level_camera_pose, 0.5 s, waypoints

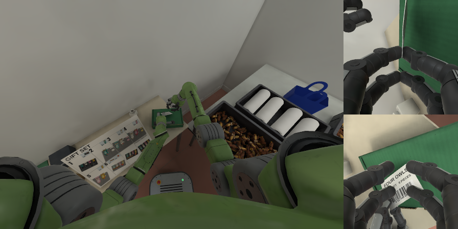R -4 720 516, -44 89 13, 86 46 -24, 13, tips 18 -15 146, 18 14 146, -18 15 146, -18 -15 146. L -78 743 454, -7 54 84, 4 84 -53, 0, tips 18 7 146, 18 -4 146, -18 -5 146, -18 5 147. Base. Head -5 58. Camera 1657, 0 85 53, 100 0 0
R499680379456589513586546476013t500500500i500500500m500500500r500500500 L480686364493554584504584447000t500500500i500500500m500500500r500500500 B500500500 E500500

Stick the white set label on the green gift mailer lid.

R489683385463588529592538500014i500501499 L467661352490574567498567426000t501484491i499520489m500523487r500478487
